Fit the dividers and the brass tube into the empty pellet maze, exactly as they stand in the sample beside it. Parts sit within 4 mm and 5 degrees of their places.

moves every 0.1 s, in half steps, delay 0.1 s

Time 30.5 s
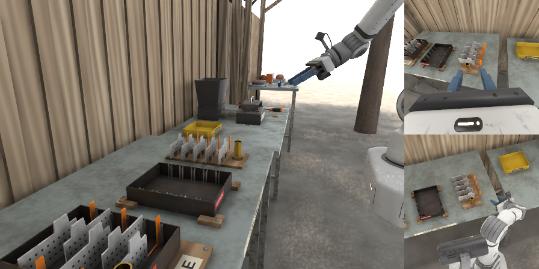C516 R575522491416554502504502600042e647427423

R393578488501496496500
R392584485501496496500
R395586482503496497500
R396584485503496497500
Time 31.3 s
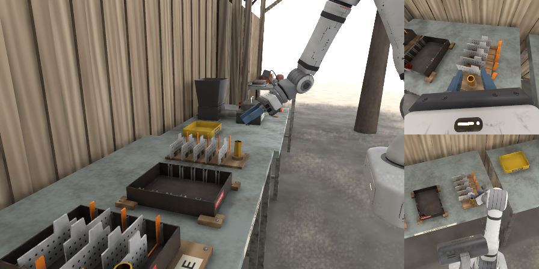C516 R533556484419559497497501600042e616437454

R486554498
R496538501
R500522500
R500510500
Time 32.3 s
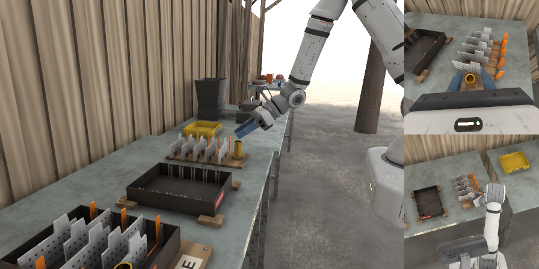C516 R530567483420559497496500600042e604445461

R498528493
R499534496
R501532498498500499460
R500522500500500500460
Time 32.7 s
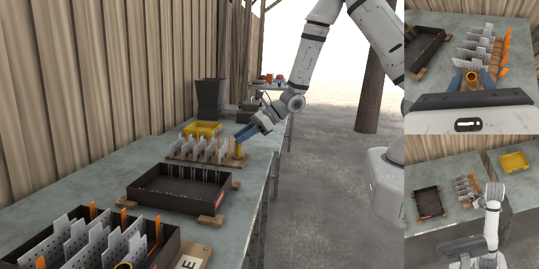C516 R530572482420560497496500600042e601449464

R500512500500500500460
R500504500500500500460
hold
hold
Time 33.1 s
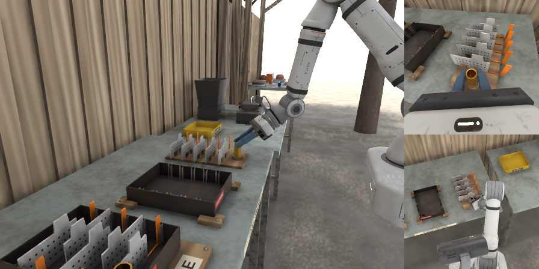C516 R530575482420560497496500600025e598451466

hold
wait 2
R500492500
R501482498
R501458498
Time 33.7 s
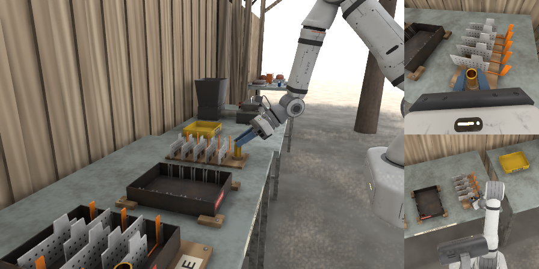C516 R530575482420560497496500600024e599451465

R501438496
R496430486500496500500
R490440468500492500500
R479462442500486500500
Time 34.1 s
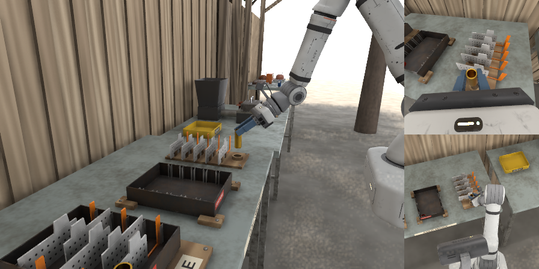C516 R529563480420560496495500600024e606443458

R472482415499482502500
R465496396499478502500
R462500387500474500500
R461500383500474500500
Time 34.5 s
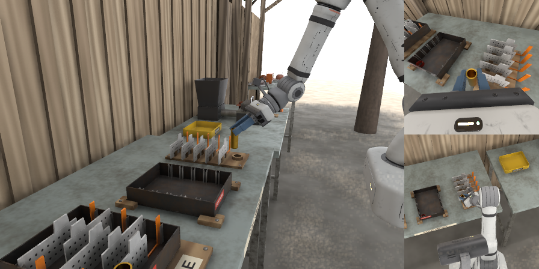C516 R523559462421559485482500598024e606440450

R461498383500474500500
R461498383500474500500
R463500383498472499500
R463500383498472501500
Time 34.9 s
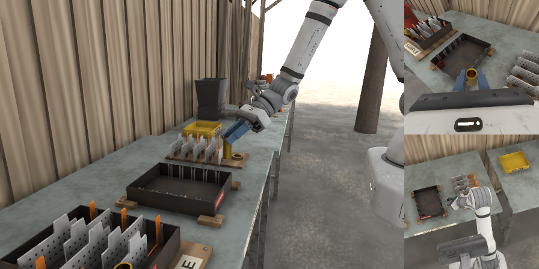C516 R515559438425560471464500593024e601440441

R463500383499474502500
R463498383500474500500
R462498385500474500500
R465500396500476500500
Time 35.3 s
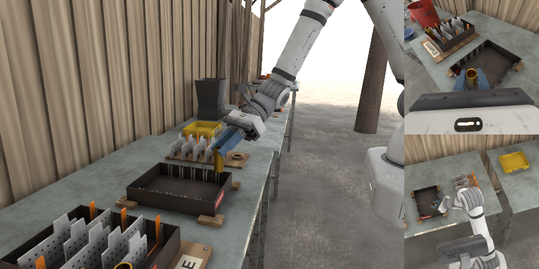C516 R508559413432560457447500585024e595442432

R470502410499480502500
R479504436498486501500
R488506461498490499500
R496506484
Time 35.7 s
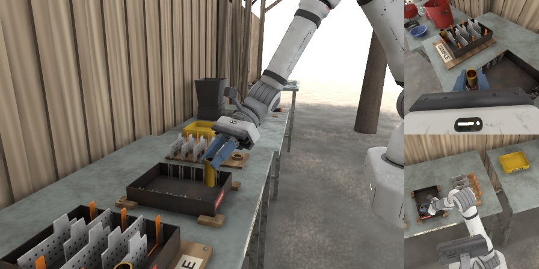C516 R502560396438559449437500577024e589445425

R499506496
hold
hold
hold
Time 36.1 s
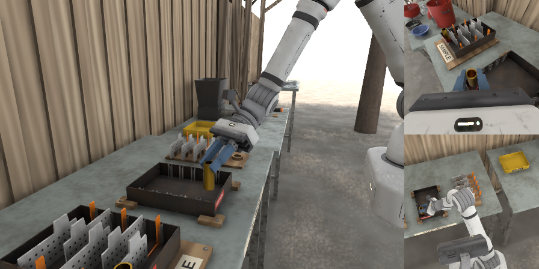C516 R502561395439559448436500576024e588446425

hold
R502502501
R502504501
R501512498502500501500
R501520498
R500530500
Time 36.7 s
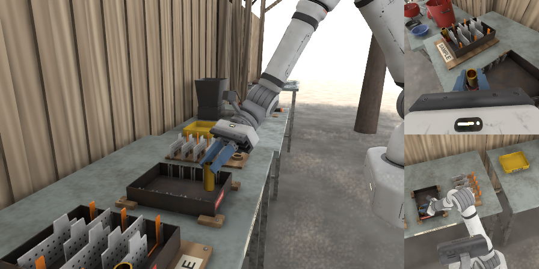C516 R502562395439559448436500576024e587447425

R500538500
R499542502
R500542500
R500534500
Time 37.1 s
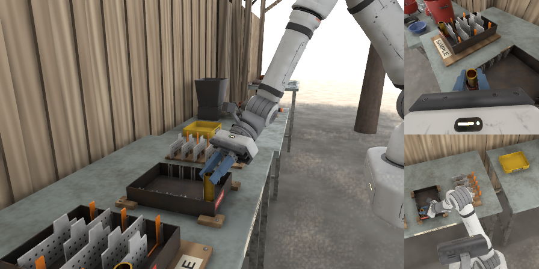C516 R502570395439560448435500576024e582451425

R502526501
R502516501
R499508502
hold
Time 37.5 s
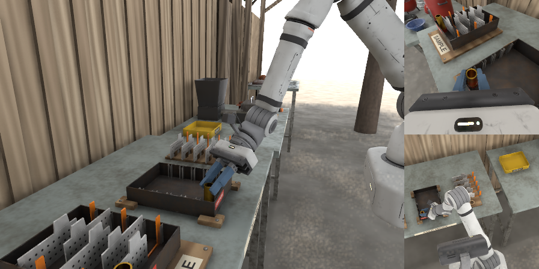C516 R502576395439560448435500576024e577455425

hold
R499500502500500500512
hold
R500500500
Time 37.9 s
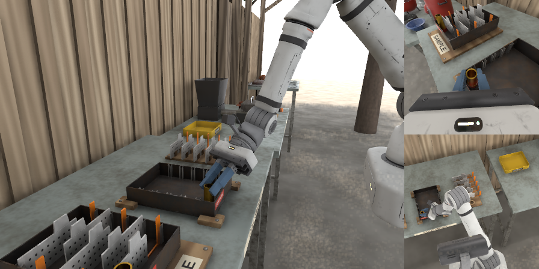C516 R502576395439560448435500576026e577455425

hold
R501496498
R500490500
R501470502
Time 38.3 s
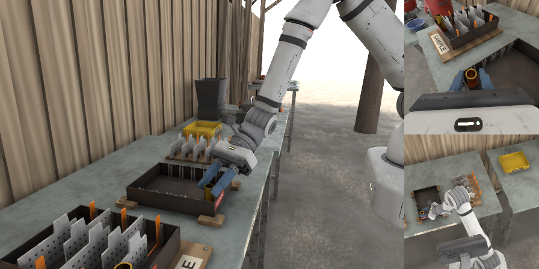C516 R502576395439560448435500576036e577455425

R503444503
R504424516499498502500
R509416534500494500500
R513426562500490500500
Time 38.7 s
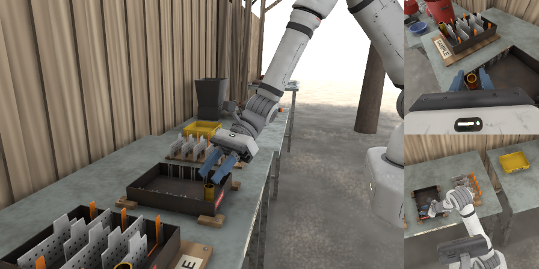C516 R503566396439559448435500576036e584449425

R519446587500484500500
R520470604500482500485
R520488610500480500500
R524498613500480500500
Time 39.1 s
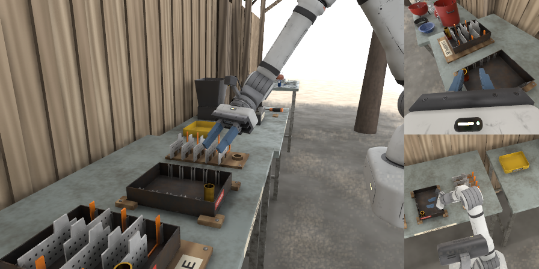C516 R506554413444559442428500570036e593444435

R524500613500480500500
R524500613500480500500
R524500613500480500500
R524500613501480498500
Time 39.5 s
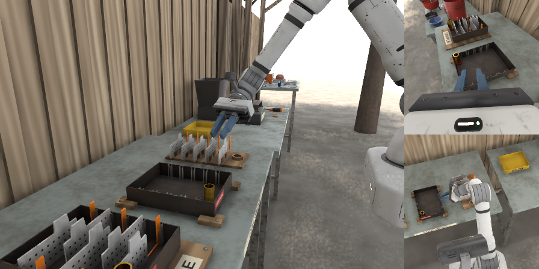C516 R510553436452559435419499559021e593447449

R524500613501480498500
R524502613500480500500
R523502615500480500500
R520510610500482500500
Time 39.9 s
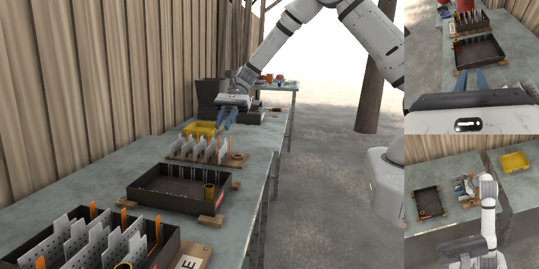C516 R515553460463559429411500546021e592454463

R519524599500484500500
R516536575500486500500
R511542549500490500500
R504540524
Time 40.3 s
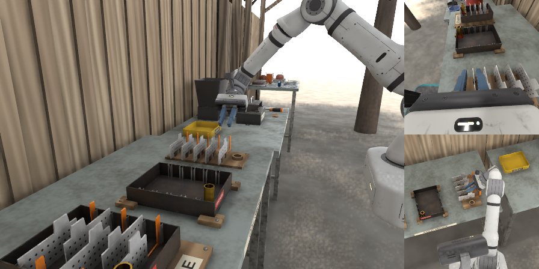C516 R519558481472559424406500535021e590464476

R502532509
R499522502
R500512500
hold
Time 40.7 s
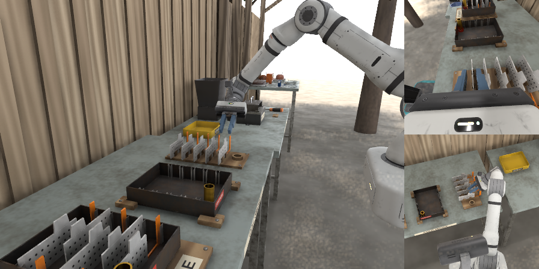C516 R520565484473559424406500533021e588469479

hold
R501500498
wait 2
R501502498
R501508498
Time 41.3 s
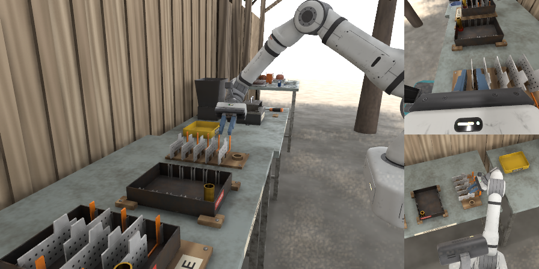C516 R520566484473559424406500533021e588470480

R499518498
R499530498
R499536498
R500534500500500500479
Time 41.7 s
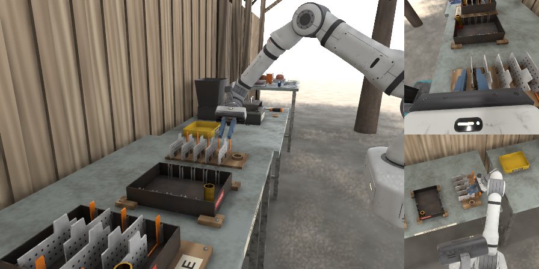C516 R519570483473559424406500533021e586472480

R500524500
R502512501
R502504501
hold
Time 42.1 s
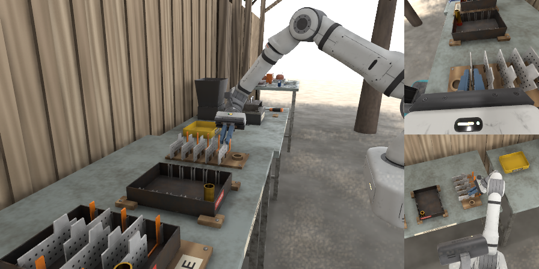C516 R520575483473559424406500533005e585475482

R500500500
hold
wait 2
R500494500
R500482500
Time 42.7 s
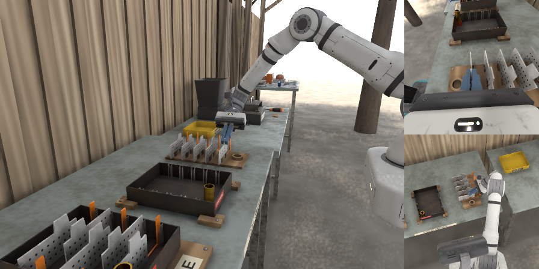C516 R520575483473559424406500533002e585475482

R501456498
R500432492
R495416474
R491414454
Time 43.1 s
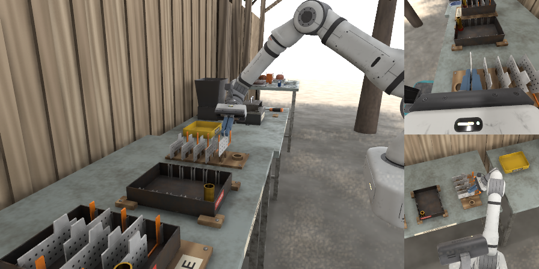C516 R519565482473559424406500534002e587470479

R483432429
R479456408
R476480395
R475492391
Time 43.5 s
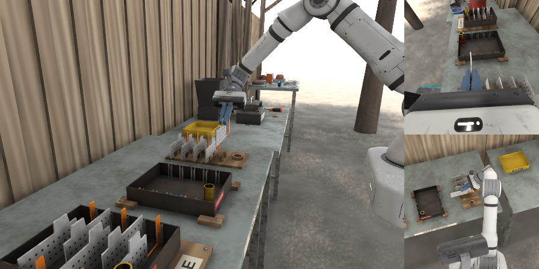C516 R516552467473559424406500533002e590459469

R475498391
R475498391
R475500391
R475498391
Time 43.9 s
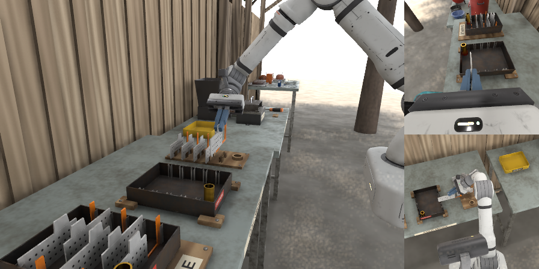C516 R511552444473559424406500533002e588454457

R475498393
R477500393
R478502402
R481506415
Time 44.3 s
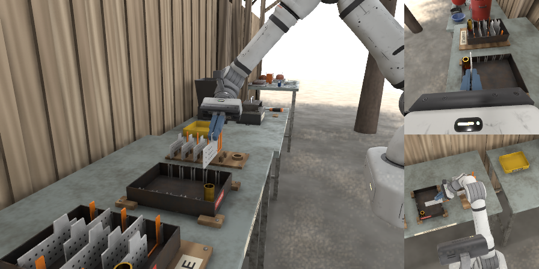C516 R506552421473559424406500533002e585452446

R486512440
R492518464
R498518485
R499514496
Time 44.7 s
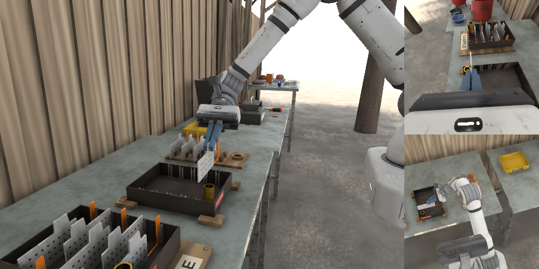C516 R503555410473559424406500533002e582452439

R500508500
R499504502
R501502502
hold
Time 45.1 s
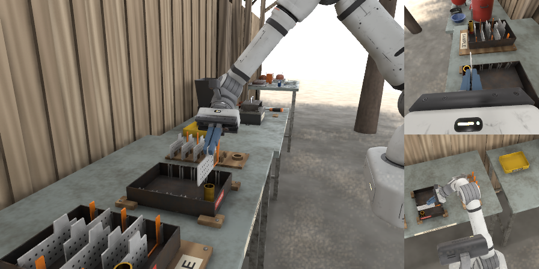C516 R503557410473559424406500533002e581453439

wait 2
R501500498
R501502498
R501510498498500501500
R498518499
